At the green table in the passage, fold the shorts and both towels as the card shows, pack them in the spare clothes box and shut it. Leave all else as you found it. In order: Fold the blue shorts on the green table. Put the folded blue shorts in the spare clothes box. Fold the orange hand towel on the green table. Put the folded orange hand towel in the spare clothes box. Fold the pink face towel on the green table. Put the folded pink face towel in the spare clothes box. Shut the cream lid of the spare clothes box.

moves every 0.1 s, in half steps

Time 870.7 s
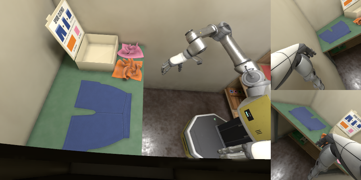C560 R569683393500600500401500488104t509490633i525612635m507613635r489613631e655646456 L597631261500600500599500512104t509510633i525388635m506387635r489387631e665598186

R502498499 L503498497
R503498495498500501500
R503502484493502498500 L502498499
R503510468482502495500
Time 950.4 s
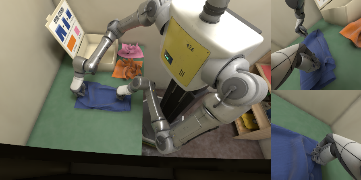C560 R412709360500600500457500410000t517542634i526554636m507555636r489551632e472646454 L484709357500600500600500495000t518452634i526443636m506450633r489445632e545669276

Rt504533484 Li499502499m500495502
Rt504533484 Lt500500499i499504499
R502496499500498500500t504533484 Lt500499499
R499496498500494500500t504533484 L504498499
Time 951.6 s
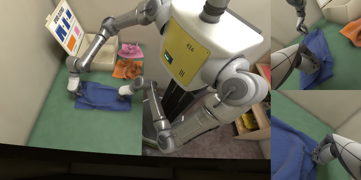C560 R407710360500600500478500402000t517542634i526554636m507555636r489551632e464639452 L487710357500600500600500499000t518454633i526444636m505445635r489445632e548671277

R489498497500484500500t504533484 L510498499500496500500m501500500
R489498499500486500500t504533484e476482484 L510500499
R489498499500486500500t504533484 L510500499500496500500
R489498499500486500500t504533484 L508500500m500501500e498500501
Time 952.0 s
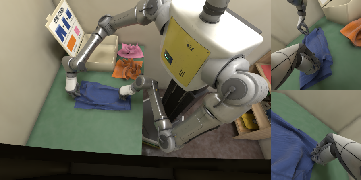C560 R404710360500600500489500401000t517542634i526554636m507555636r489551632e459635449 L489710357500600500600500502000t518454633i526444636m506445635r489445632e549671277

R491498499500486500500t504533484 L508500500500498500500m500501500
R491498499500488500500t504533484 L508500500500498500500
R494498500500490500500t504533484 L508500500500498500500
R497498499501494502500t504533484
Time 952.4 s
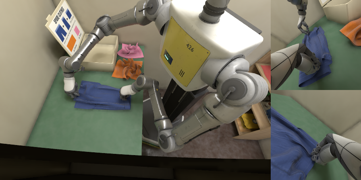C560 R402710360500600500497500400000t517542634i526554636m507555636r489551632e457634446 L490710357500600500600500503000t518454633i526444636m506446635r489445632e550672278

Rt504533484
Rt504533484
Rt504533484
Rt504533484
Rt504531485i495483492m499490495r500501500 L503498501t500499500i500501500m501500500r500499500
R504498499t501517493i498496498m500501498r500508500 L503496501t499507501i501493501m501492501r500491501
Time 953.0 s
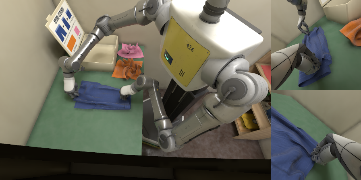C560 R402710360500600500498500400000t517542634i525555636m506555636r489552632e457634446 L490710358500600500600500503000t518454633i526444636m506446635r489445632e550672278

R504500499500502500500t498493499i500514500m500512500r500520502 L503494501t497520501i501483502m500480501r500486500
R504500501500504500500t497480500i501526501m500524500r500530502 L503492503t496524500i500476500m500477500r500476500
R506500500500504500500t496475501i500522500m500522500r500521500 L503492503t497520499i499482500
R506500498500504500500t497482501i499516499r500510498 L503492503t498510499i499489498m500491499
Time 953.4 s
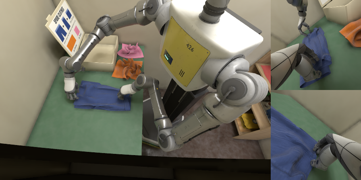C560 R403711360500600500495500400039t514523634i526578636m506578635r489579633e457634447 L490709358500600500600500503040t514478633i526421637m507423635r489421632e549672279

R504502499500504500500t499494500i499504499m500505500r500503498 L503492503i499496499m500496500
R504502499500504500500 L501492504
R506500500500504500500 L501492504t500500501
R506500500500504500500 L503492503
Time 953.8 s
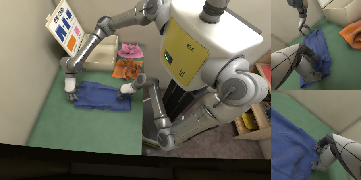C560 R403712360500600500492500400044t514521634i525580636m506581635r489581632e458635447 L490707359500600500600500503044t514480634i525419636m507420635r489419632e549672280

L503494501t500499501i499501500
L502496499
Lt500499500i500501500
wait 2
R504490499500504500500 L503498501
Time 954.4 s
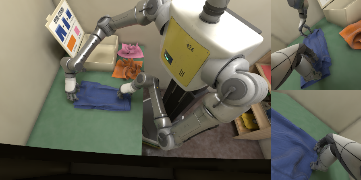C560 R403712360500600500492500400044t514521634i525580636m506581635r489581632e458635447 L490707360500600500600500503043t514479634i525420636m507420635r489419632e549672280

R504482499500508500500 L503496503
R503478503500512500500 L503494503
R504476505501516502500 L503492503
R504474507501518502500 L503492503
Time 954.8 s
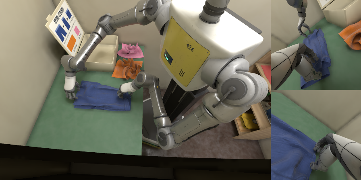C560 R403708360500600500483500401044t514521634i525580636m506581635r489581632e460634450 L490706360501600500600500503043t514479634i525420636m507420635r489419632e548672281

R507472508500518500500 L503492503
R507472510500520500500 L503492503
R506476513500522500500 L501492504
R506480513500522500500 L501494504
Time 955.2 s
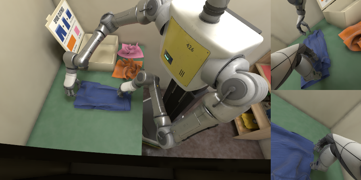C560 R404702363500600500468500405044t514521634i525580636m506581635r489581632e463634455 L490704361500600500600500503043t514479634i525420636m507420635r489419632e548672282

R508486512500522500500 L503494503
R507488515500522500500 L503492501
R507490517500524500500 L503492501
R505490517500526500500 L503492503
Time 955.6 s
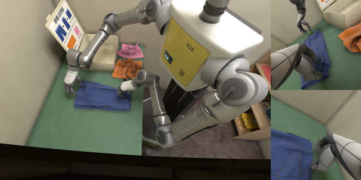C560 R405700366500600500452500412044t514521634i525580636m506581635r489581632e467637459 L490703362500600500600500503043t514479634i525420636m507420635r489419632e547672283

R506492519500524500500 L503492503
R506494519501522502500 L503492503
R506494519501522502500 L503492503e490496503
R507494521502522499500 L503492503
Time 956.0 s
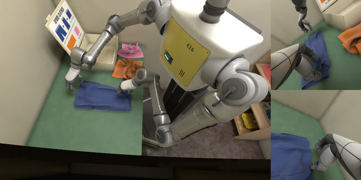C560 R406699370500600500438500421044t514521634i525580636m506581635r489581632e473641461 L490702363500600500600500503043t514479634i525420636m507420635r489419632e547672283

R506496519502520499500 L503492501
R506496519501518502500 L503494501
R505498517501516502500 L503494501
R503498510
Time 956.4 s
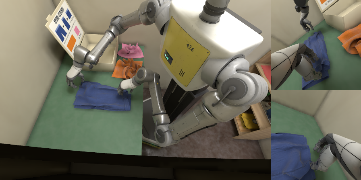C560 R406698375500600500426500432044t514521634i525580636m506581635r489581632e477643463 L490701363500600500600500503043t514479634i525420636m507420635r489419632e546672284

R503498501500502500500
hold
hold
R503504503500494500500 L497504503
